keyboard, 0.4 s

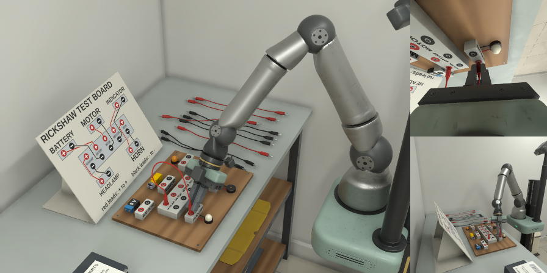R -53 986 1102, -39 81 -43, 74 0 -67, 9. Camera 1048, -1 56 83, 100 2 0

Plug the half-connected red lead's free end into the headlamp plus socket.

> f7 x9
